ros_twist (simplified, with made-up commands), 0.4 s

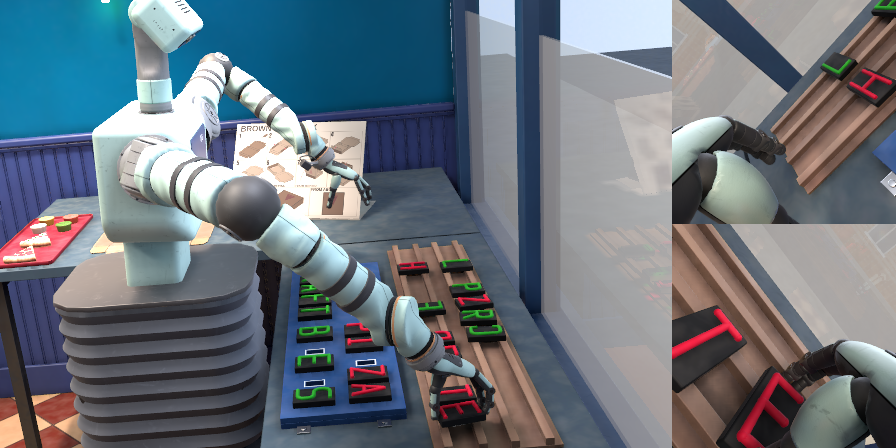R 516 -422 41, 0 0 -100, 99 15 0, 68, tips 12 1 105, 18 81 106, 4 82 105. L 378 420 157, 1 0 -100, -100 0 -1, 81, tips 13 9 104, 18 -87 105, 3 -89 105. Base. Camera 349 -1604 743, 0 95 -30, 100 -2 -8

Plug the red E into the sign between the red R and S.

right_twist: {linear: {x: -0.050, y: 0.149, z: 0.074}, angular: {x: 0.00, y: 0.02, z: -0.04}}
right_gripper: {position: 0.053}
right_thumb: {thumb_x: 0.002, thumb_y: 0.001, thumb_z: -0.003}
right_index: {index_x: 0.000, index_y: -0.007, index_z: -0.004}
right_middle: {middle_x: -0.001, middle_y: -0.005, middle_z: 0.000}
left_twist: {linear: {x: 0.000, y: 0.000, z: 0.000}, angular: {x: 0.00, y: 0.00, z: 0.00}}
left_gripper: {position: 0.081}
left_thumb: {thumb_x: 0.000, thumb_y: 0.000, thumb_z: 0.000}
left_index: {index_x: 0.000, index_y: 0.000, index_z: 0.000}
left_middle: {middle_x: 0.000, middle_y: 0.000, middle_z: 0.000}
cmd_vel: {linear: {x: 0.000, y: 0.000}, angular: {z: 0.000}}
